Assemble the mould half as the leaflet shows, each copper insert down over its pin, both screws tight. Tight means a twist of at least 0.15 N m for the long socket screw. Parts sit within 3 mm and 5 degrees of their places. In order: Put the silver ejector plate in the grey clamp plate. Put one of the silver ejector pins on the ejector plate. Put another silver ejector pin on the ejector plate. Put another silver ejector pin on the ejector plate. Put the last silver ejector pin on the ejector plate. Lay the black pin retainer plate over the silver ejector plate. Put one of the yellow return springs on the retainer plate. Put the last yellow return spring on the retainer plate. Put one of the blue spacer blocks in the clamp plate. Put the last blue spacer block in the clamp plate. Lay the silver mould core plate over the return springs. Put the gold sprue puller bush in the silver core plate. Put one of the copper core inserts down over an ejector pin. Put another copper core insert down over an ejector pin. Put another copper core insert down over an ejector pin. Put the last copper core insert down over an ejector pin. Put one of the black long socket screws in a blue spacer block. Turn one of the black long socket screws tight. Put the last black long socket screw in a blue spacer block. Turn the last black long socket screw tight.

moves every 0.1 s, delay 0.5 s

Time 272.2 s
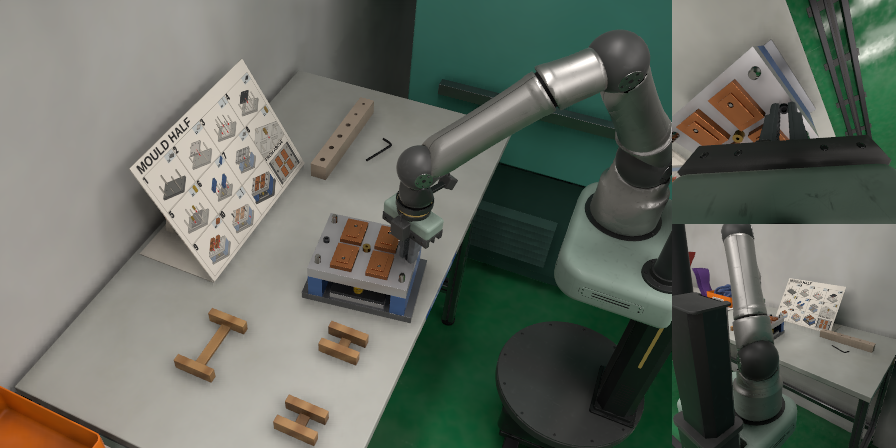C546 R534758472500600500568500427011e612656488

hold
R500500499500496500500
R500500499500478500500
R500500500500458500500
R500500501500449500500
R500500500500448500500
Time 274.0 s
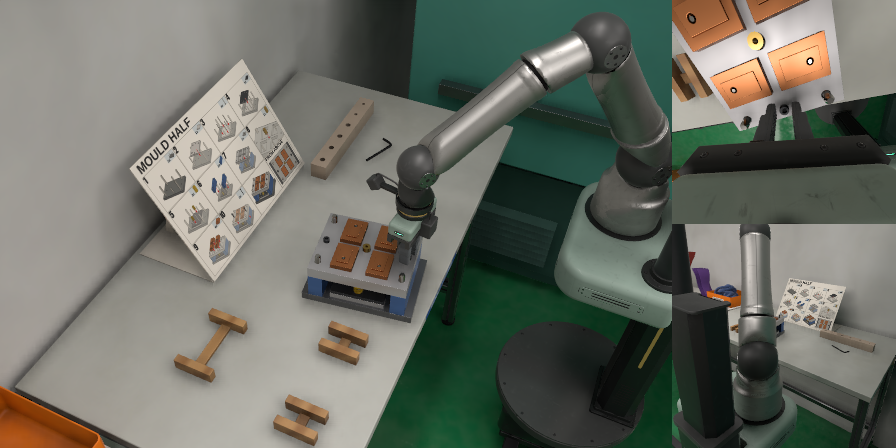C546 R533758472500600500545500590021e608654501

R500500500500447500500e496501509
R500500500500447500500
R501501499500448500500
R500501500500449500500
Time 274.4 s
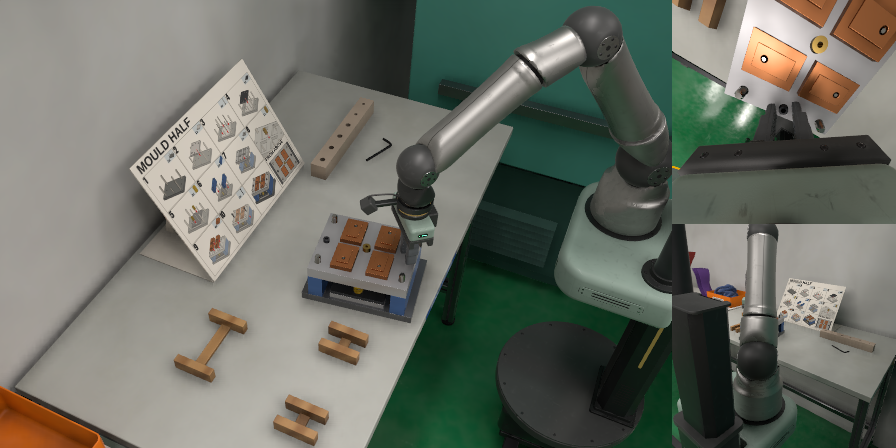C546 R534757473500600499467500594021e606655506

R500500500500448500500
R500500500500448500500
R500500500500448501500
R500500500500448501500
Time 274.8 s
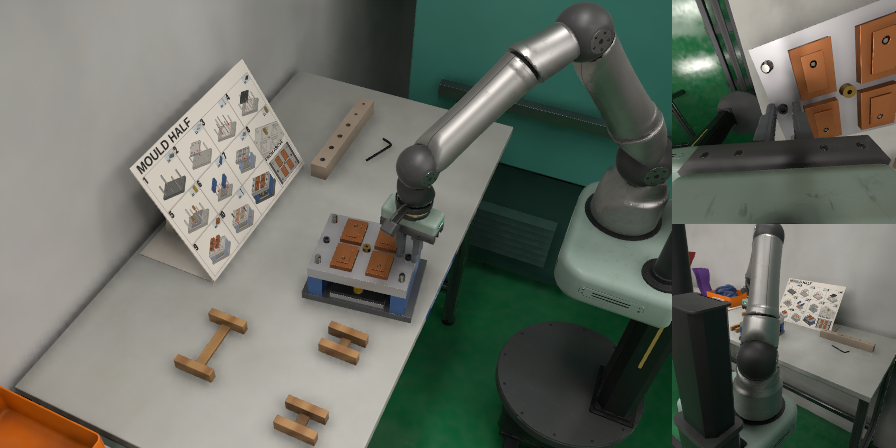C546 R533757472500600500405500532021e603656512

R500500500500448500500
R500500500501448500500
R500500500500448500500
R500500500500452500500
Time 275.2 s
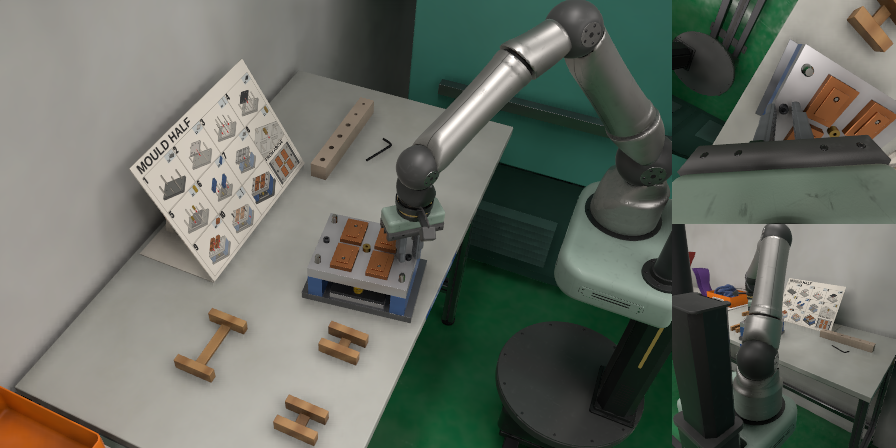C546 R534758472500600500411500455021e601657517

R499501501500470500500
R500500500
R500500499500499500500
R500500500500500500479
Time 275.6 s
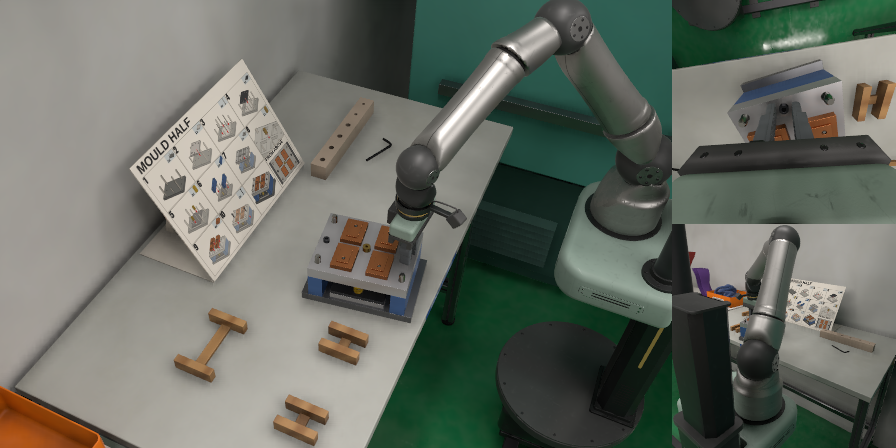C546 R533758472500600500461500408021e598659522

hold
hold
hold
R500500500500504500500
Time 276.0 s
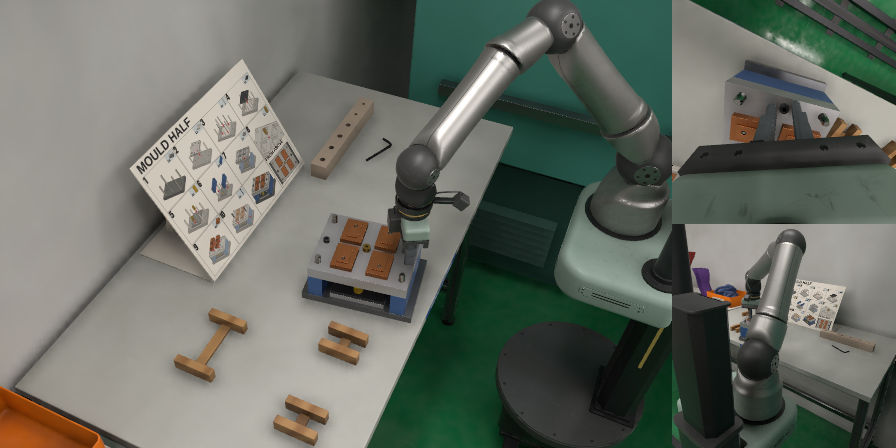C546 R534757472500600500507500400021e596661526

R500500500500522500500
R500500500500542500500
R500500500500550500500
R500500500500552500500
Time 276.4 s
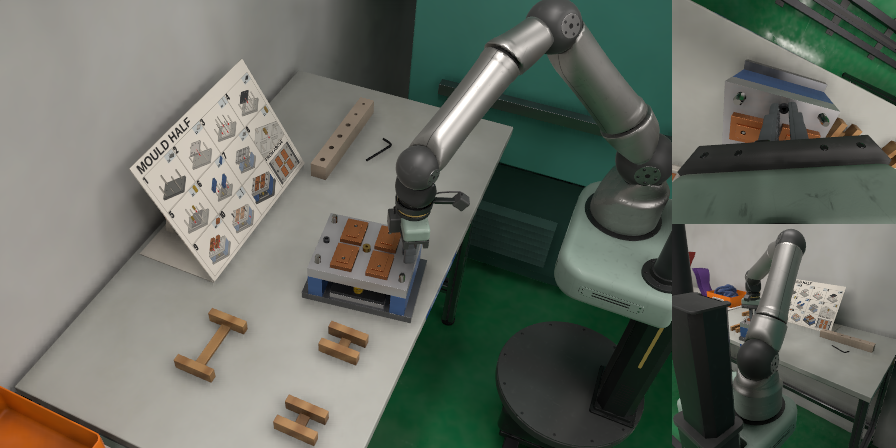C546 R533758472500600500507500400012e596661526

R500500500500552500500
R500500500500552500500
R500500500500552500500
R500500500500552500500
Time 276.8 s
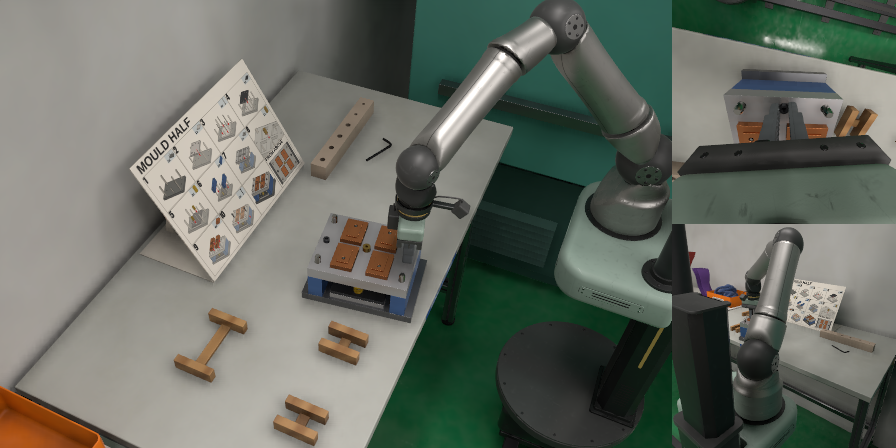C546 R533758472500600500473500404012e598660523

R500500499500552500500
R499500499500552500500
R499500499500552500500
R499500499499552500500
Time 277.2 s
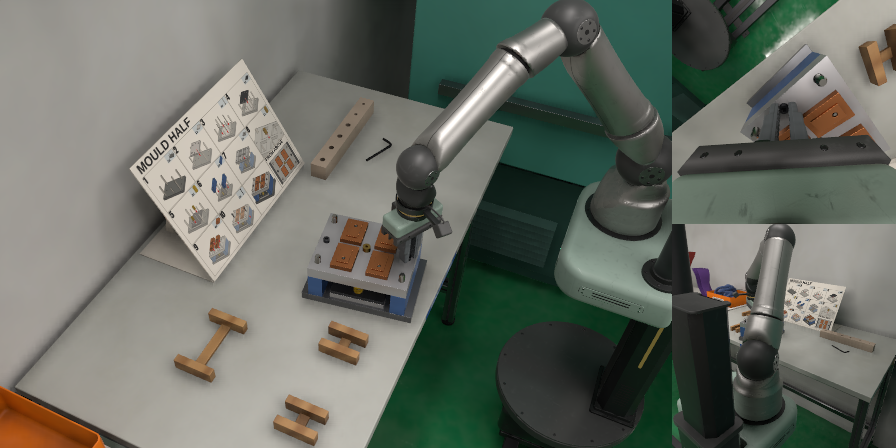C546 R534758473500600500408500460012e601657516

R499500500499552500500
R499500500500552500500
R499500500500552500500
R498500500500552500500
